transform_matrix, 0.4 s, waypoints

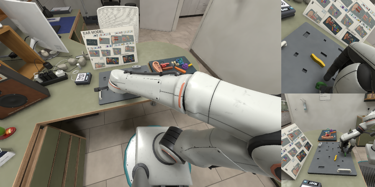R 409 287 63, 5 1 -100, 98 18 6, 4, tips 21 48 177, 23 85 178, 9 62 106, -14 57 94, -30 55 85. Camera 11 157 602, 56 0 -83, 0 -100 0
matrix: -0.178 0.983 0.054 0.409 0.984 0.178 0.011 0.287 0.001 0.055 -0.998 0.063; gripper: 0.004; thumb: 0.021 0.048 0.177; index: 0.023 0.085 0.178; middle: 0.009 0.062 0.106; ring: -0.014 0.057 0.094; little: -0.030 0.055 0.085

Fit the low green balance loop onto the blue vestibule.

matrix: -0.178 0.982 0.055 0.409 0.984 0.178 0.011 0.288 0.001 0.056 -0.998 0.056; gripper: 0.000; thumb: 0.022 0.055 0.177; index: 0.024 0.077 0.178; middle: 0.009 0.061 0.105
